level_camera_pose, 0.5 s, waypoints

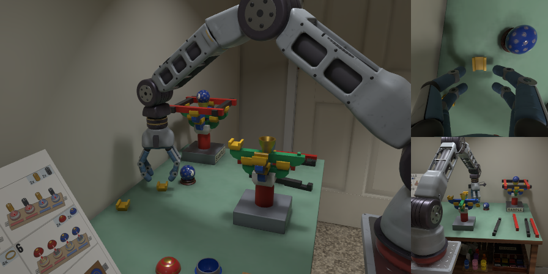R -141 422 914, 0 100 0, 100 0 -1, 48, tips 18 -32 147, 18 32 147, -18 32 147, -18 -32 147. Base. Camera 1263, -1 32 95, 100 2 0
R465605479500600500600500499048t500500500i500500500m500500500r500500500 B500500500

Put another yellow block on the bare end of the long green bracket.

R465615479500600500600500499043t500502500i500498500m500497500r500502500
